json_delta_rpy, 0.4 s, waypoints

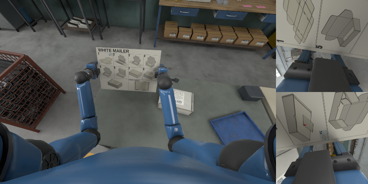R 644 -158 254, 86 -7 -50, 50 -4 87, 66. L 677 290 255, 86 -6 -50, -50 4 -87, 66. Base. Head 0 58. Camera 99 0 841, 53 0 -85, 0 -100 0

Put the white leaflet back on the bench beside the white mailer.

{"right": {"position": {"x": -0.1, "y": 7.6, "z": 1.0}, "rotation": {"roll": 0.0, "pitch": 0.1, "yaw": 0.5}}, "left": {"position": {"x": -0.5, "y": -7.8, "z": 0.0}, "rotation": {"roll": -0.3, "pitch": -0.1, "yaw": -0.3}}, "base": {"forward": -1.0, "left": -1.0, "turn_left": 0.0}}
